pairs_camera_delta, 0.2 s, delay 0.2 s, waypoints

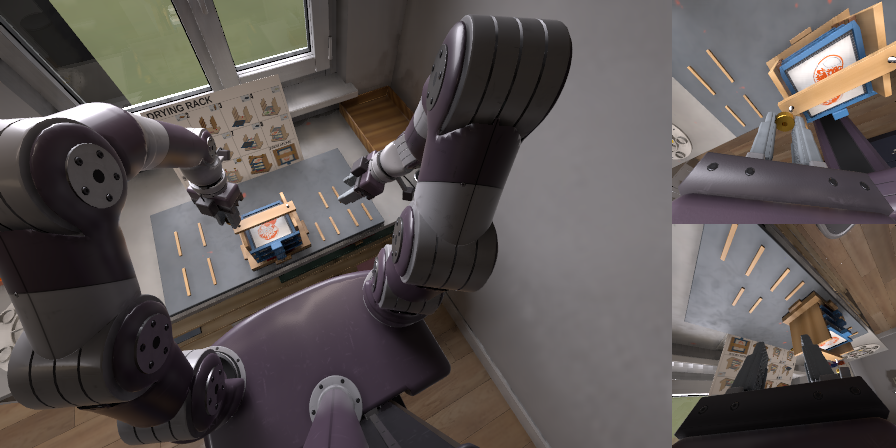R 29 -87 677, -55 26 80, -25 86 -45, 48. L -263 -10 648, -4 56 83, 96 24 -11, 25. Base. Camera 785, 0 -47 -88

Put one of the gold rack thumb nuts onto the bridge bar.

R: position x=+0 y=+0 z=+0 rotation rx=+0.1 ry=+0.0 rz=+0.0 | L: position x=+7 y=+8 z=+9 rotation rx=-0.5 ry=+0.0 rz=-1.1 grip=-2 | base forward=+0 left=+0 turn_left=+0.0
